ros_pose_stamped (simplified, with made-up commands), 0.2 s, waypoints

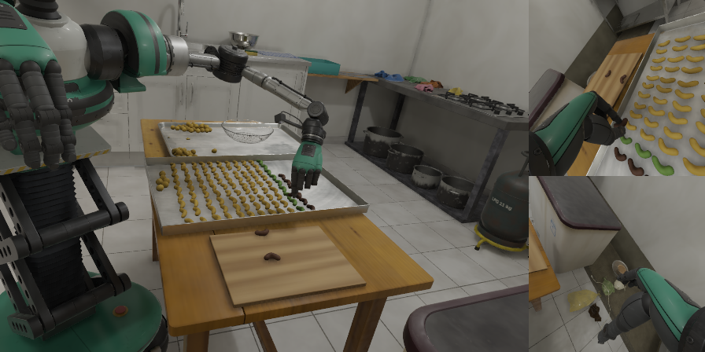R 488 -167 337, 0 0 -100, 100 0 0, 96, tips 15 -12 123, 21 106 124, 4 106 125, -13 107 122, -28 104 102. L 467 445 65, 0 1 -100, -44 90 1, 0, tips 16 -37 125, 16 -57 126, 6 -44 66, -9 -41 59, -21 -40 54. Base. Camera 903 -307 490, -54 74 -41, 76 63 13
right_pose: {position: {x: 0.4879, y: -0.1674, z: 0.3371}, orientation: {x: 0.707, y: 0.707, z: 0.001, w: 0.000}}
right_gripper: {position: 0.0960}
right_thumb: {thumb_x: 0.0149, thumb_y: -0.0120, thumb_z: 0.1231}
right_index: {index_x: 0.0211, index_y: 0.1056, index_z: 0.1242}
right_middle: {middle_x: 0.0039, middle_y: 0.1063, middle_z: 0.1253}
right_ring: {ring_x: -0.0126, ring_y: 0.1067, ring_z: 0.1216}
right_little: {little_x: -0.0282, little_y: 0.1044, little_z: 0.1022}
left_pose: {position: {x: 0.4666, y: 0.4446, z: 0.0655}, orientation: {x: 0.226, y: -0.974, z: -0.007, w: 0.000}}
left_gripper: {position: 0.0000}
left_thumb: {thumb_x: 0.0157, thumb_y: -0.0367, thumb_z: 0.1251}
left_index: {index_x: 0.0161, index_y: -0.0566, index_z: 0.1263}
left_middle: {middle_x: 0.0063, middle_y: -0.0437, middle_z: 0.0663}
left_ring: {ring_x: -0.0095, ring_y: -0.0408, ring_z: 0.0593}
left_little: {little_x: -0.0214, little_y: -0.0403, little_z: 0.0542}
base: {forward: 0.0000, left: 0.0000, turn_left: 0.000}

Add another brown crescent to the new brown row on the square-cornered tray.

left_pose: {position: {x: 0.4275, y: 0.4823, z: 0.0651}, orientation: {x: 0.136, y: -0.991, z: -0.007, w: 0.006}}
left_thumb: {thumb_x: 0.0167, thumb_y: -0.0437, thumb_z: 0.1232}
left_index: {index_x: 0.0174, index_y: -0.0486, index_z: 0.1233}
left_middle: {middle_x: 0.0063, middle_y: -0.0437, middle_z: 0.0661}
left_ring: {ring_x: -0.0095, ring_y: -0.0409, ring_z: 0.0590}
left_little: {little_x: -0.0212, little_y: -0.0403, little_z: 0.0543}
